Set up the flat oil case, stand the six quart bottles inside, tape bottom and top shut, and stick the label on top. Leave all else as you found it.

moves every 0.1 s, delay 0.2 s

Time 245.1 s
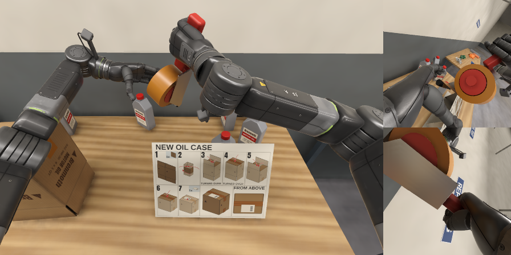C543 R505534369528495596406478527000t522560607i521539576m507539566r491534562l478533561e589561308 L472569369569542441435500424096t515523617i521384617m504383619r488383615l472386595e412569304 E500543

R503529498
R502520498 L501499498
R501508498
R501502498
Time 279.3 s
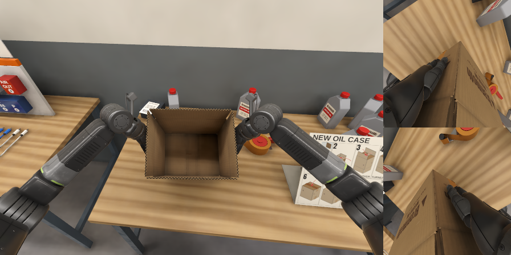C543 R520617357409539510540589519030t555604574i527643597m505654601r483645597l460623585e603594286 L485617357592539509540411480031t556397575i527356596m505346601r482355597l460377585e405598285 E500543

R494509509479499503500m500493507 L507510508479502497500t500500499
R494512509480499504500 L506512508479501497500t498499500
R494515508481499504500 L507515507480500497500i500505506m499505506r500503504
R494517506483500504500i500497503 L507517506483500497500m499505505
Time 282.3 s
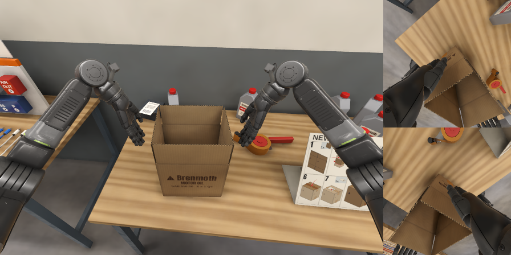C543 R533592359407538500538593499030t555604574i527644597m504653602r482647596l460623585e603579295 L472592360593538499538407501030t555396574i527357597m504346602r482355597l460377585e405582296 E500543

R501493499
L500498500
hold
hold
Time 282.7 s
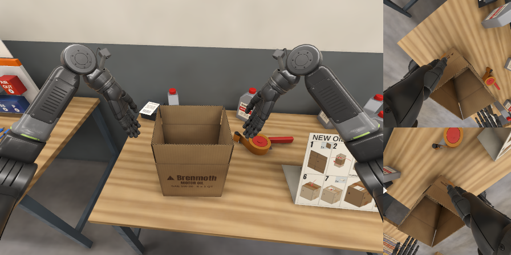C543 R535583359407538502538593503030t555604574i527644597m504653602r482645597l460623585e604576295 L470583359593538500538407496030t555396574i527357597m504346602r482355597l460377585e403579297 E500543

Rr500499500
R500499498
R500499497 L500499497
R500499497
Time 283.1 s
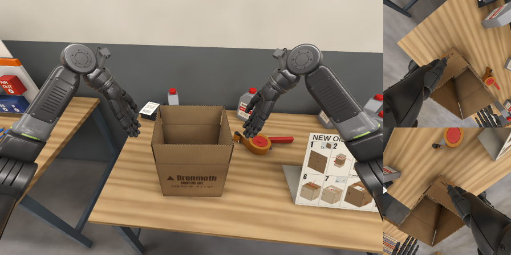C543 R535583359407538502538593503030t555604574i527644597m504653602r482645597l460623585e604576295 L470583359593538500538407496030t555396574i527357597m504346602r482355597l460377585e404579297 E500543

hold
hold
hold
Lt503501501i500501501
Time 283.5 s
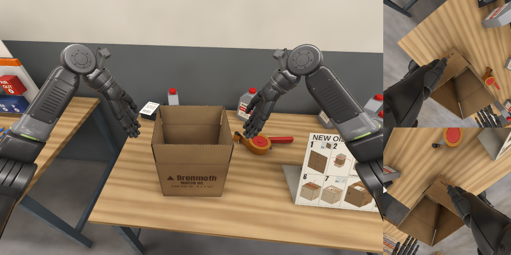C543 R535583358407538502538593503030t555604574i527644597m504653602r482644597l460623585e604576295 L470583359593538500538407496030t555396574i527357597m504346602r482355597l460377585e403579297 E500543

Lt518517511i499509510m501506506r501509508l500501501
Lt521546529i498519518m501519515r502545523l502521515
Lt501574544i498528522m502534520r506588506l511563514
Lt459589540i498526517m501533514r507590462l518578484
Lt445570522m501526508r505554451l514556459
Lt458541505i499509504m500514503l511520465
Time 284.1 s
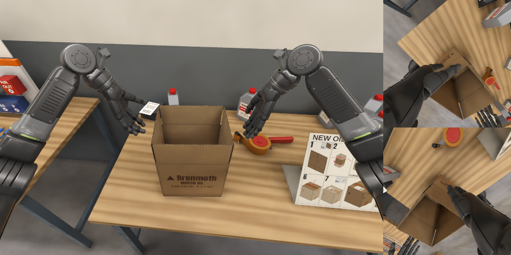C543 R535583358407538502538593503030t555604574i527644597m504653602r482644597l460623585e605576295 L470583359593538500538407496053t576439603i525375615m505367618r485406620l465405603e403579297 E500543

Lt478519497l504502484
Lt490508497r500500494l501500495
Rt503498501i500498502 Lt494503499l501499497
Rt519481511i499490510m501493506r500493507l500499502
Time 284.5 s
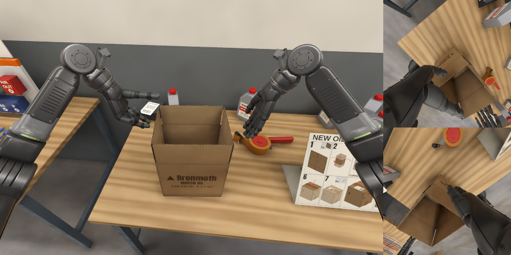C543 R535583358407538502538593503030t555604574i527644597m504653602r482644597l460623585e604576295 L470583359593538500538407496096t521509624i524393624m506393625r490460571l478462563e403579297 E500543

Rt521453530i498480518m501481515r503450524l502481515 Lt499500500l500500499
Rt500425543i498473521m502466520r506408504l511438515
Rt456411539i498475516m501465516r507411464l518421484
Rt441430521i499482510m501474508r505450451l514443461
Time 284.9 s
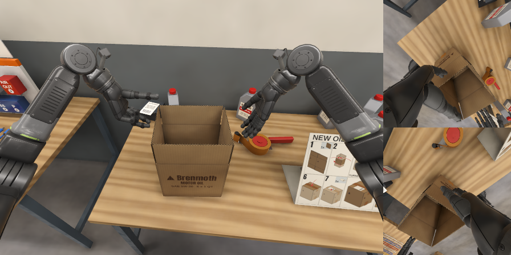C543 R535583358407538502538593503039t573585586i526633607m505645609r483629610l460618590e604576295 L470583359593538500538407496096t515512623i524394624m506393625r490460567l479461560e403579297 E500543

Rt459459503m500487502l511480463
Rt484482497l505499484
Rt492493498m500498500r500500494l501500494
R502498498501499499500t494507500i500491501m500494500 L496498499500501501500t500492502i500506502m500506500e496495499
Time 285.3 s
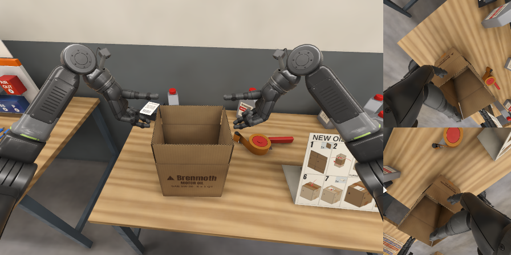C543 R535583358407538502538593503096t523494625i524608624m506608625r490540573l478539566e604576295 L470583359593538500538407496096t515512623i524394624m506393625r490460567l479461560e403579297 E500543

R505497496501498497500t496513501i500485501m500488500 L490498499501502503500t500486502i500511502m500511500e491487499
R511494492501496493500t498512501i500486501m500487501 L479496500502505507500t500486501i500512501m500512500e487480499
R517491489501493489500t499512500i500488500m500487500r500500499e508481501 L467496500502509511500i500510499m500512500e485473499
R522488486501491486500t500510500i500495500m500488500e513471500 L458494501503512514500i500508499m500512500e482465497
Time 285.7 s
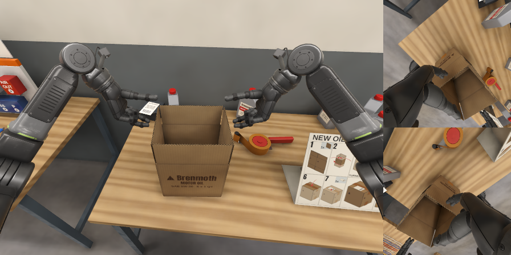C543 R536583358408539501539592504088t516496624i524597625m506600625r490540567l479539560e605576295 L469583359592539499539408496091t515506624i524400626m506399625r490460567l479461560e402577296 E500543

R525487484501490484500t500505500i500496500m500495500e516464498 L453493500504513516500i500509500m500506500e481462495
R526487482502489483500t500504500i500497500m500496500e517463495 L453494499505513516500t500499498i500505500m500505500e482463493
R527487482503489483500t500508500i499495500m500497500r500500499l500500499e516463493 L453494497506513516500t500500499i500501500m500501500e483471490
R526487481504489483500t500501500i500498500m500498500r500501500l501500500e515464491 L453494497507513516500t500489500i500506500m500508499r500500498l500500499e484474489
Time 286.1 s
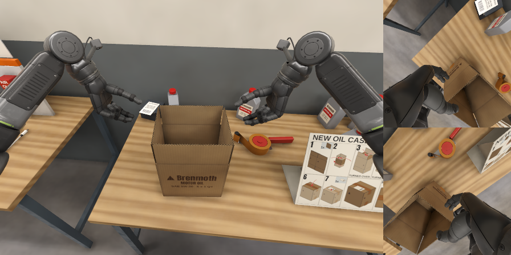C543 R543580353416554493553584510063t515508624i524587625m506586625r490540566l479539560e610566294 L454582359583554489552416486067t515496625i524413625m506414625r490460567l479461560e395565295 E500543

R526488481504489483500t500507500i500496500m500496500r500500499e515466489 L453494496508513516500t500498500i500502500m500502500r500500499l501500500e484480486
R526488480504489483500t500497500i500501500m501500500r500500501l500500501e514467488 L453495495508513516500t500495500i500502500m500502500e484484485
R526487480505489483500i500501500m500501500e514467484 L454495493508513515500t500501500i500498500m500498500r500500501l500500501
R525488479506489483500m500501500e514470482 L455495493509513514500
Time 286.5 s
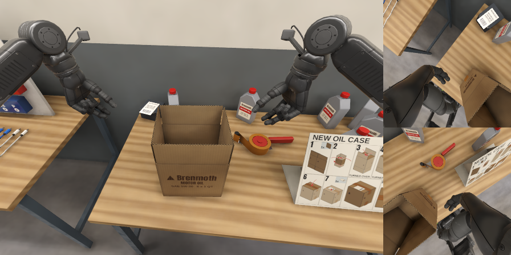C543 R554576346432571484568570522055t515513625i524582625m506583625r490540566l479539559e616553291 L436581358568571481564430469056t515489625i524419625m506419625r490460565l479461559e389555291 E500543

R525488478507488484500e513473481 L455495492510513514500
R524488478507488484500r500500499e514475478 L455494491511513513500
R525488477507489484500e513474476 L454495490511513513500
R524489476508489484500e513478474 L454495489512513513500
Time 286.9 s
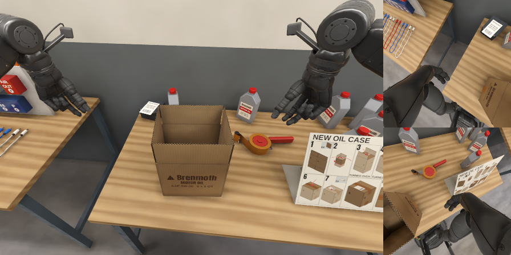C543 R564572338452586482577551537058t515510625i524583625m506583625r490540567l478539560e622541284 L417580356550584480569447450058t515490625i524417625m506417625r490460566l478461560e382552284 E500543

R524488475509489484500e514485473 L453495489513513513500
R523489475509489485500 L454495488513513511500
R523489475510489485500 L454495487513513510500
R523490475510489486500 L455495487514513510500
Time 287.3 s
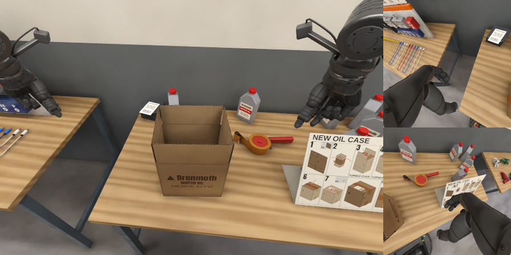C543 R575569330473595486579530553058t515510625i524583625m506583625r490540566l478539560e627533274 L399579353531594487566468432058t515490625i524417625m506417625r490460566l478461560e374551272 E500543

R523490474510489486500 L456496487514512510500
R522490473510489487500 L462496488512511508500
R521490474511490487500 L472497491509508505500
R518492478510491490500 L484498495506505503500
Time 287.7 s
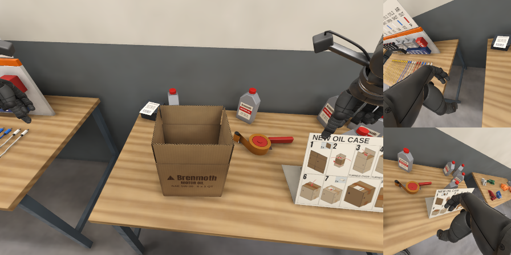C543 R584565321493600497574507567058t515510625i524583625m506583625r490540566l478539560e633535264 L381578349517599499555490417058t515490625i524417625m506417625r490460566l478461560e368551256 E500543

R514495484507494493500
R508497491504496496500 L499499500
hold
hold
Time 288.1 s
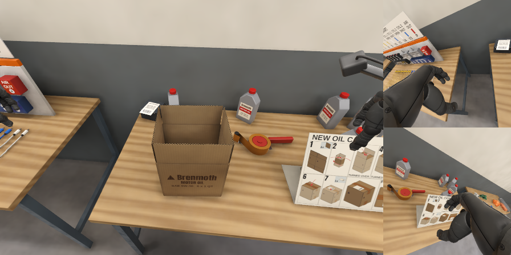C543 R591562314507599510565488575058t515510625i524583625m506583625r490540566l478539560e637540252 L372577348512599507549500413058t515490625i524417625m506417625r490460566l478461560e366551248 E500543

R501500501
hold
R501500500
hold
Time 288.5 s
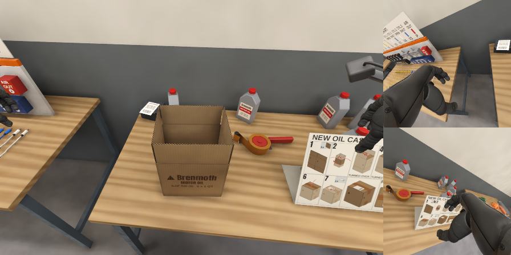C543 R592562312509599511563486576058t515510625i524583625m506583625r490540566l478539560e638540250 L372577347512599507549500413058t515490625i524417625m506417625r490460566l478461560e366551247 E500543

R501500501 L502499501
R502500502
hold
hold
hold
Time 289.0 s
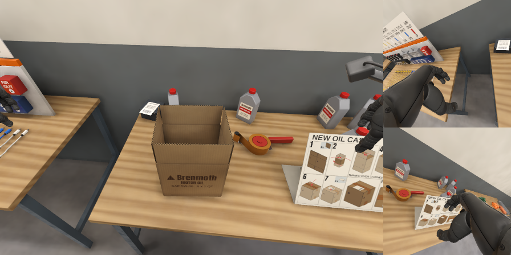C543 R592562313509599511564486576058t515510625i524583625m506583625r490540566l478539560e638540250 L373577348512599507549500413058t515490625i524417625m506417625r490460566l478461560e366551248 E500543

hold
B502500493
B505498481
B510495467
L502500503 B514492455
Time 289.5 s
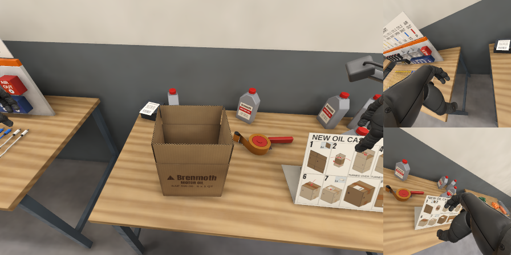C543 R592562313509599511564486576058t515510625i524583625m506583625r490540566l478539560e638540251 L373577348512599507549500413058t515490625i524417625m506417625r490460566l478461560e366551248 E500543

B517490444
B519489435
B521488428
B522487424
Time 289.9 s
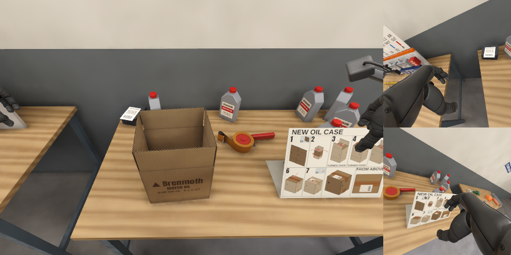C543 R593562313509599511564486576058t515510625i524583625m506583625r490540566l478539560e638541251 L373577348513599507549500413058t515490625i524417625m506417625r490460566l478461560e366551248 E500543

B522486422
B522486423
B521487426
B519488433
